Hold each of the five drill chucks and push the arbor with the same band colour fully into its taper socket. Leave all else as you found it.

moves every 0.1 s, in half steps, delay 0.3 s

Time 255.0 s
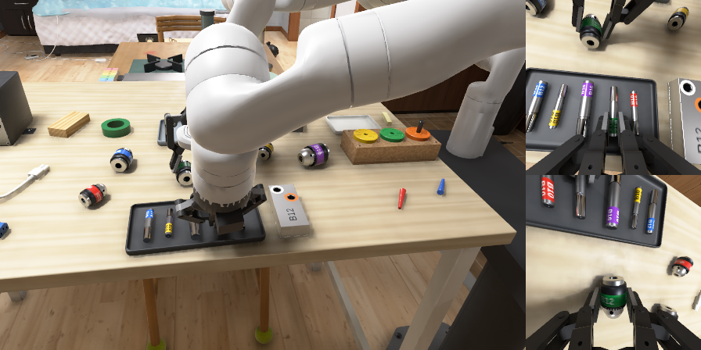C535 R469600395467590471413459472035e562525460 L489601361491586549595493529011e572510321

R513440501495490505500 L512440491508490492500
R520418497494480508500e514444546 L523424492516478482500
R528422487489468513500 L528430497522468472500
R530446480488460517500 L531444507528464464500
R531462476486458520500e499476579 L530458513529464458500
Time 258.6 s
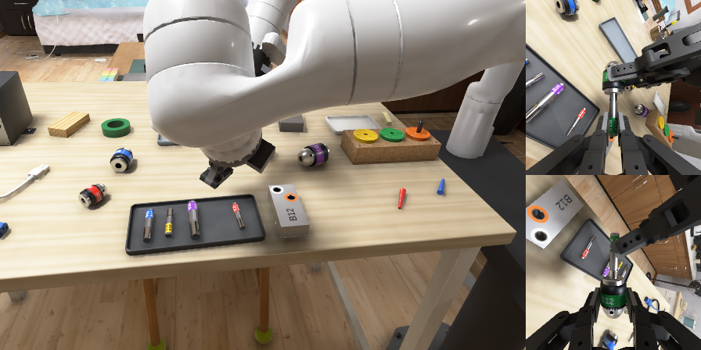C535 R485577383468573440450433445035e566508486 L495576369503566575550434556011e571514315

R528502470
R515500486500496498500 L496498509502500501500
R501500498500498500500 L499500502500498500510
R498500500 L498502500500498500508
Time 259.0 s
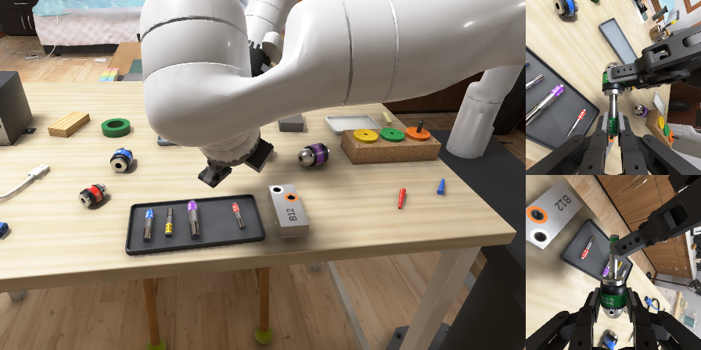C535 R485577383468574440449434445035e566508486 L495576370503566575551434555011e570514315

L498500500
hold
L502502500
R500498502 L505508503
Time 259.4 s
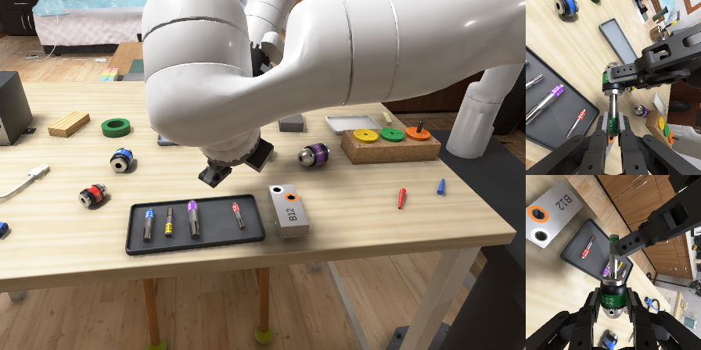C535 R485577383469574440450434444035e566508486 L495576370503566575550434556014e570514315

L510514508
L513516509
L512512505
L507506502
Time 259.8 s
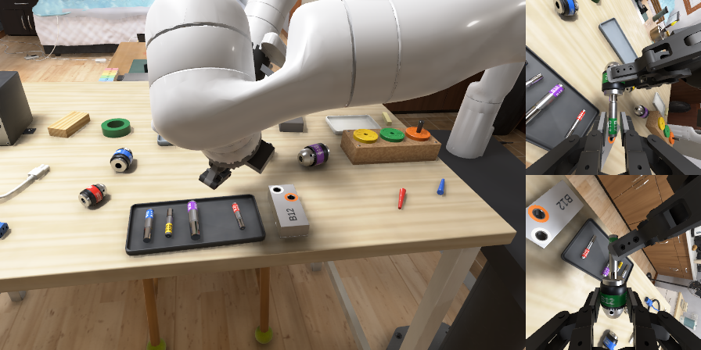C535 R485577383469574440450434444035e566508486 L495577370503566575550434556019e571514315

hold
hold
L500500500500500500481
hold
